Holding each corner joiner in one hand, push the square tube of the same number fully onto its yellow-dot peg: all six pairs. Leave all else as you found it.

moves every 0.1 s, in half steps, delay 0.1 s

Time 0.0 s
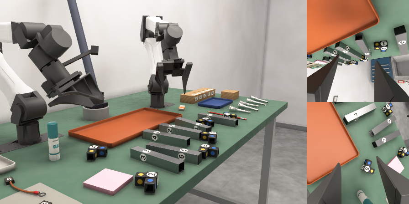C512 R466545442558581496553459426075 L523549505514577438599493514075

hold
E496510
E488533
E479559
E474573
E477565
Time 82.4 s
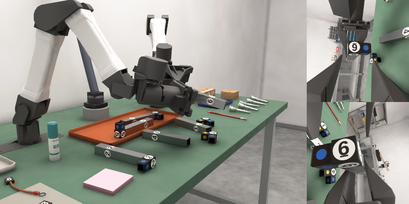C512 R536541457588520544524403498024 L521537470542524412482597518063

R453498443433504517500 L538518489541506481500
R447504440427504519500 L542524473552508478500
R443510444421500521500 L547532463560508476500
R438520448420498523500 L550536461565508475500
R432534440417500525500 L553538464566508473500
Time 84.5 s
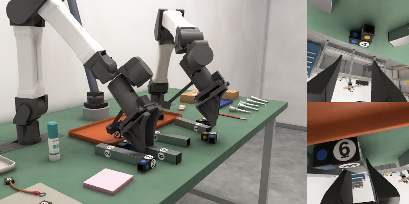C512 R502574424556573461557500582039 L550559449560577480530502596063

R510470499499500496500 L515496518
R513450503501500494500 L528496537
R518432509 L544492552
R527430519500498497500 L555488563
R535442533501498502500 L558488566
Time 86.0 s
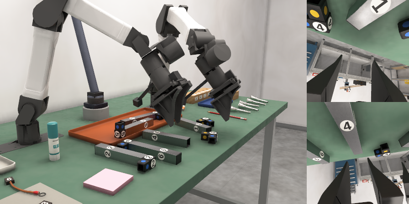C512 R521560446554578468552499586039 L564560467561577481529501596063

R503524495500500503500
R504548489501500504500 L501494502
R505572488
R502582483501500504500
R500572487
R501552492501498504500
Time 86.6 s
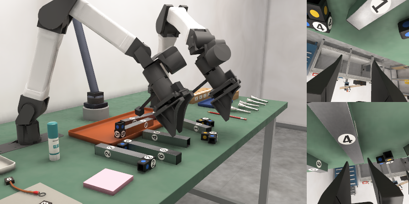C512 R523570444553579469552499586039 L564560467561577480529501596063

R499530496
hold
hold
R496516498500500503461
hold
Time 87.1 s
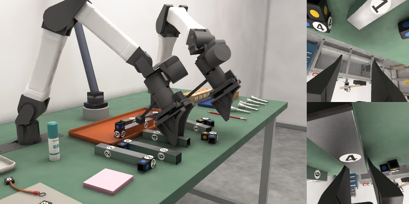C512 R523574443553579469552499586039 L564560467561577480529501596063

hold
hold
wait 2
R506488498502500499500 L512490508497498500500
R516462497501500494500 L528488518496492501500
R516442497501500492500 L553484539493486504500
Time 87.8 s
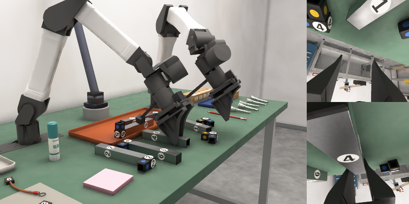C512 R524574443553579469552499586024 L564560467561577481529501596063

R516428500 L574482558490478503500
R513418515507502486500 L586480575490474503500
R514416533515504480500 L584478579490474503500
R510428549527510473500 L565480568490478503500
R506444563536512468500 L542484551493484501500
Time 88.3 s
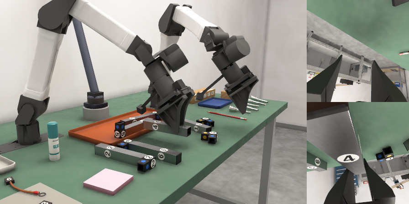C512 R524564445555578471553494585024 L581558480561578487512507599063

R501456572546516464500 L522488529
R494458578553516464500 L507492512497496500500
R493452579557516463500 L495500497498500501500
R490444579559514464500 L484504484501500502500
R489436577560512466500 L467504460503504500500
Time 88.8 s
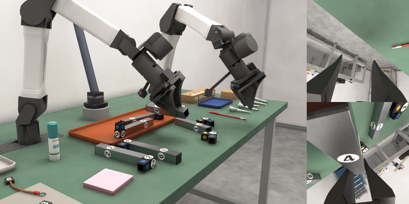C512 R524555460572569489556453568024 L586556486562578490504509599063

R485430575561510467500 L446504433506508501500
R478428570564508470500 L426504408506514501500
R474432563565504472500 L411508400504516499500
R474436550566502473500 L400508396506516498500
R474440537566502476500 L396510397507518496500
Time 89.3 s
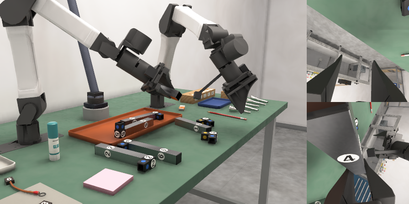C512 R520542476585551511546417531024 L573557471561578487512507599063

R475446526557498481500 L403508406506518495500
R477452519547496484500 L415508423506518495500
R484464508531498487500 L435510444506516495500
R490474503521500491500 L456512463507514496500
R493480501 L476510481
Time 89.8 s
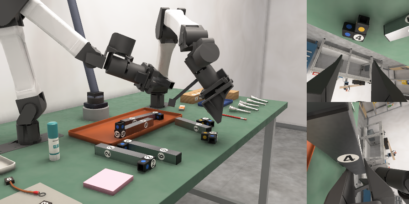C512 R515534482590533528536407494024 L551558451561577481528502596063

L491506489
L499504496503502497500
hold
hold
R502482499 L504514499502500499500
R503482500 L510528499501500502500
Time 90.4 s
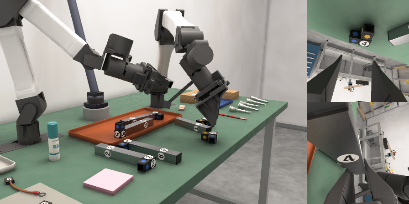C512 R514533482590532528536407492024 L549559449560577480530501595063

L512548498
L513568500
L515574503504500502500
L514570504
L512554505
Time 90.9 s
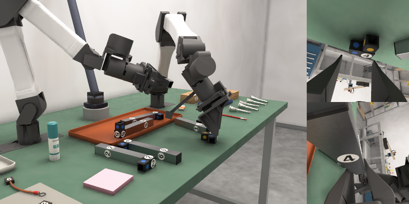C512 R514533482590532528536407492024 L552568448560577479530503595063

R504482502 L507540505
hold
hold
hold
L502520506504500502460
L502520506504500502460
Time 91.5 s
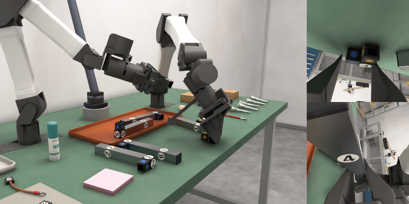C512 R514533482590532528536407492024 L553572448560577479530503595063

L502520506504502502460
L502518506504502502490
L502518506504500502490
L502518506504500502490
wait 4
R508478485502504493500 L502490499500500500500
R514472467504510492500 L502464493496500498500
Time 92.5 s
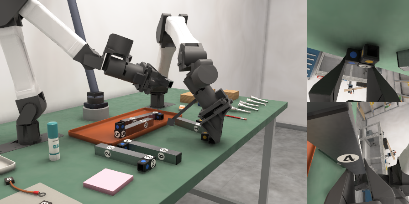C512 R514533482590532528536407492024 L553572448560577479530503595046

R520468434502518490500 L503446495
R523462406504526489500 L505432496
R524456376503532487500 L503418495488498502500
R520452361501536486500 L499410493480498507500
R514452351501540486500 L492418496469496513500
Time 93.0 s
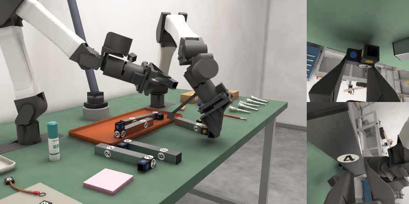C512 R518532465594530514532406487024 L553566449560578480530501595046

R505452350500540484500 L490432503461496522500
R494448352500540484500 L483450517455496530500
R484444352497538484500 L475462523449498535500
R472448367498534486500 L469466526445498538500
R466458390501530489500 L468464524444498539500
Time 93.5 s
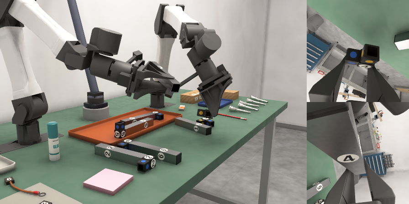C512 R517528431595527483523405478024 L549553450546578458525534591046

R470466452502514490500 L468460521444498539500
R479474515504496492500 L467458520444498539500
R487488578508476494500 L468458521443498537500
R491504620510464497500 L468458524443498537500
R494508646510458497500 L469458526444498539500
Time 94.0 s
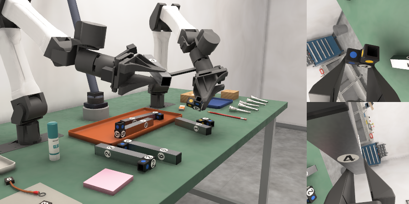C512 R512522425595522479516404476024 L541546455522561424504577563046

R496506652510456497500 L471458524445500538500
R498506650510456497500 L474458525449500535500
R498508650510456497500 L472460526450500534500
R502500646509456495500 L476470525459500529500
R507492640510458494500 L480480522468500524500
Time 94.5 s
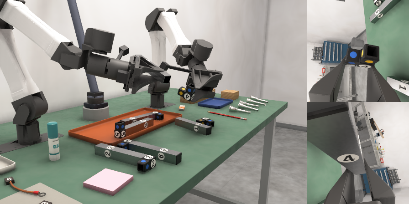C512 R512525456597522510524406476024 L535539460510534407481593532046

R511494616509464495500 L486484517477502516500
R518492587508472494500 L490488513483502511500
R522488545
R523486512 L498502504
R517482502501496492500
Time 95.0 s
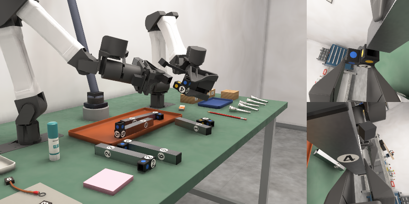C512 R514529478591522534530407478024 L531535463506518402470594516046

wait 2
R507480499502500493500
hold
R509480498
R510482494499504493500 L497498500499500498500
R514482491498508494500 L493492495496500495500
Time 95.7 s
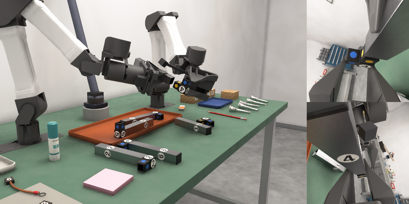C512 R515529478591522534530407479024 L531535463506518402470594516046

R514482488496508493500 L496490495495500494500
R514482488496506493500 L495488497495502494500
R510482494 L495490497495502494500
R509482495499504493500 L495490497
hold
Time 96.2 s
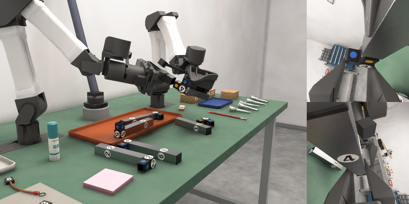C512 R516529477593522531529406480024 L531534463506517402472595514046

L497492497
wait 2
R505482503499498493500 L496490498496502498500
R504482505499496493500 L495488497
R504482505 L493486495495504497500
hold
R504484502499498493500 L495484497
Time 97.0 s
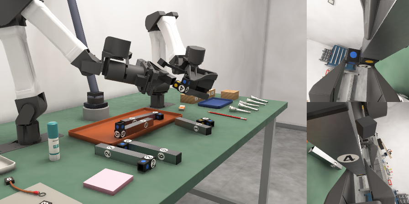C512 R516530477593522531528406480024 L530534463506516401473595514046

L496486498495502497500
R504482505
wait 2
R507484499499500493500 L500488497496500498500
R509484498499502493500 L502488496496498498500
L499486496495500497500
R507482496499502493500 L495486497493504498500
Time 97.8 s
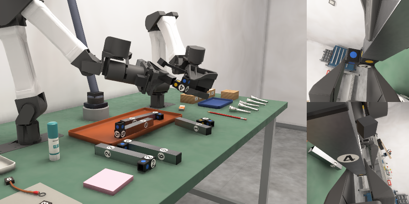C512 R516530477593521531528406481024 L531534463506516401473595513046

L490484498493506498500
R507484499499502493500 L487486497494506499500
R510486494498504494500 L484486500494508499500
R514490486499508496500 L477484501494512499500
R516494482497510497500 L469480503493516501500
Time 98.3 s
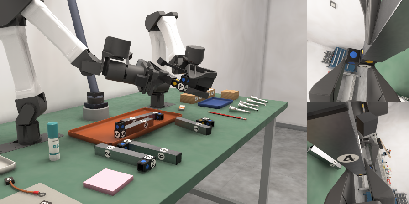C512 R517530476593522529528406481024 L529532463504514401474596512046

R518498475496514498500 L460478505493522501500
R517498473 L460478505
R518496475499514498500 L461478504492520499500
L467478504
hold
R518500469497516500500 L463478505492520499500
R527520439497530505500 L436470511488532502500
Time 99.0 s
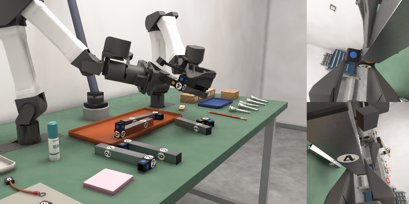C512 R517530475594522527528406481024 L528532463501513401474596513046

R536544402495548512500 L407460520487548503500
R545558364490566519500 L379452530483562504500
R551572327485580523500 L356442542480576504500
R547588291478596526500 L330434556476590502500
R543604261470608530500 L309428568473602502500
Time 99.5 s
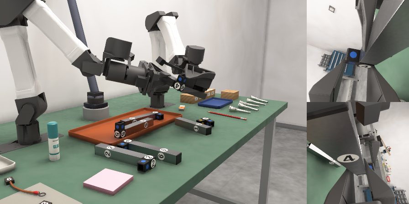C512 R519532473594524524528406481024 L526532463496513401472595513046

R545596260472606529500 L311428569473602502500
R552592259475602526500 L312428571
R552594256476604528500
R548588267477604529500 L318432566474598501500
R536558343485576520500 L368444542480570501500
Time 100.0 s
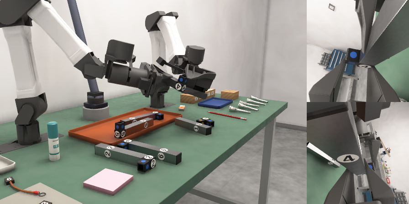C512 R520533472594523525528406481024 L526532463498513401472595513046

R521520428495540509500 L432462518486538499500
R501488492502508499500 L488482505495508497500
R482464541506484492500 L533498496501484494500
R478460549508480491500 L540500495501480494500
R480462545 L537500495
R481462539506482492500 L532498494501484494500
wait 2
R494468518505492491500 L515498496500492497500
R506472501502500490500 L499496496500498500517
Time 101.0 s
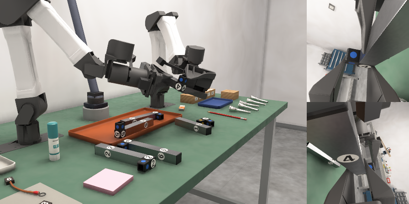C512 R519531474593521529528406481024 L529533463502515401472595514046

R506472498 L497494497500500500500
R506472498502500490500
hold
L502494499
R507470496496498493500 L508496506
R511468488489498493500 L513500515502498499500
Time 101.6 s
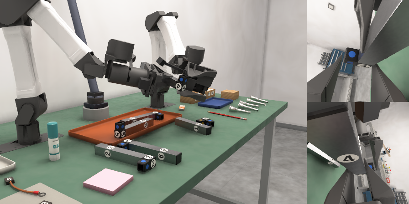C512 R519531474594521528527406481024 L528533463501515401472595514063

R512474477476496499500 L519504529505500496500
R512486464464494507500 L525510539506502492500
R512506451449494517500 L527512542512504483500
R511524441440492524500 L521516537518506472500
R509532435435490528500 L510522531528512459500
